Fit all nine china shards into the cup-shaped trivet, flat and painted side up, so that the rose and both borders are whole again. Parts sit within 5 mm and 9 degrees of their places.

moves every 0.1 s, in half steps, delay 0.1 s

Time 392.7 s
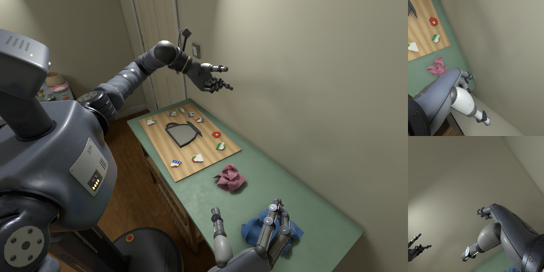C540 R516584295518504598590459485096t515488623i521606624m504606625r487607622l472604602e437656243 L518571406587504452475418449072t515512623i515394624m506456575r490460566l479461559e430583473

L520536455404504534500
L520526461398500536500
L521518469393496540500
L518510472392496542500e496538499
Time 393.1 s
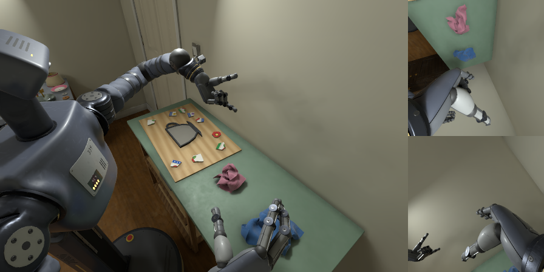C540 R516584295518504598590459485096t515488623i521606624m504606625r487607622l472604602e437656243 L524580394587488452499403524072t515512623i515394624m506456575r490460566l479461559e430590473

L513502472398502540500e497544499
L504494469408506534500e502546495
L498486471418508527500
L496484478423506523500
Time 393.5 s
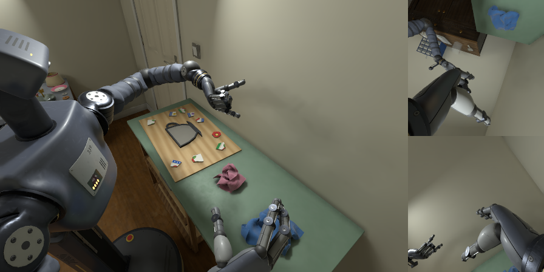C540 R516584295518504598590459485096t515488623i521606624m504606625r487607622l472604602e437656243 L527580389592483464523449583072t515512623i515394624m506456575r490460566l479461559e430598472

L498482488426504520500
L498484494428500519500e499560485
L500490500430494518500e498564482
L501502510435488521500e491568480
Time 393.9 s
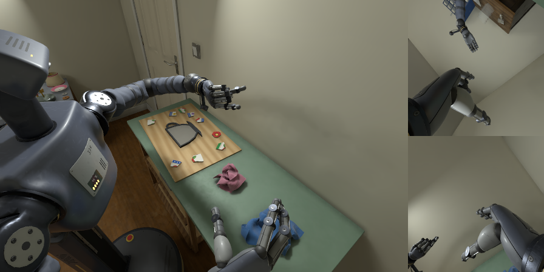C540 R516584295518504598590459485096t515488623i521606624m504606625r487607622l472604602e437656243 L526577386594480472529505596072t515512623i515394624m506456575r490460566l479461559e430609470

L503520520442482527500
L504540528446478534500e478574474
L502560535453478540500e469576473
L499582539459478546500e462572471
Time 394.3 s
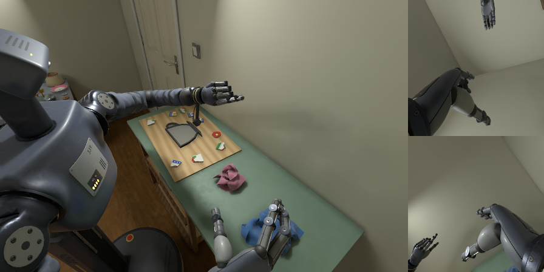C540 R516584295518504598590459485096t515488623i521606624m504606625r487607622l472604602e437656243 L527581391599491492511551585072t515512623i515394624m506456575r490460566l479461559e427624466

L498600543459478553500e455568469
L496612550455480558500e450564467
L494622561450478562500e445560464
L489630570444474564500e442556461
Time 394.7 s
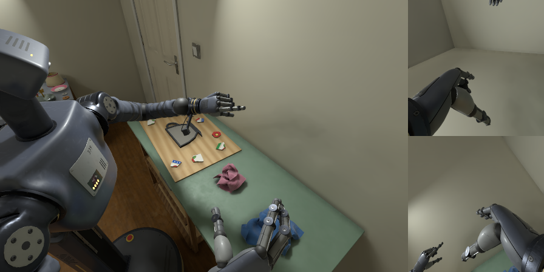C540 R516584295518504598590459485096t515488623i521606624m504606625r487607622l472604602e437656243 L527600400597524504480571568072t515512623i515394624m506456575r490460566l479461559e417638459

L479634573442472563500e439552458
L465634570443470560500e437544459
L454628563446470557500e437536459
L443620556449470554500e437530461
